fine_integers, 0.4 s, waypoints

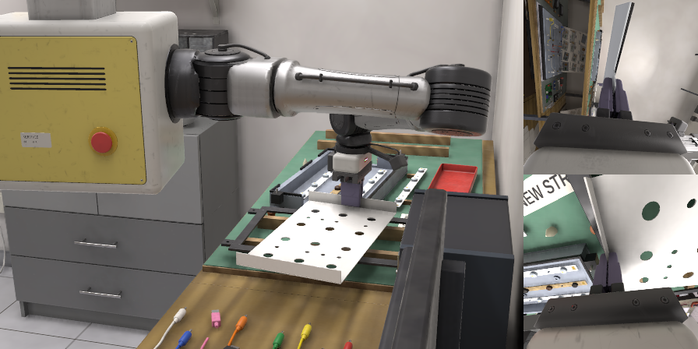R 254 -447 80, 0 0 -100, -96 29 0, 0. L 573 290 97, 27 -96 2, 0 2 100, 2. Base. Camera -1137 -469 586, 94 14 -31, 14 -99 -2
25413,-44692,7958,-18666,25235,18,27,57293,28968,9731,15394,2170,2161,163,0,0,0

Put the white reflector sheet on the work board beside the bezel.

25413,-44692,6758,-18662,25220,11,0,57313,28964,9860,15196,2221,2089,0,1,-14,-1
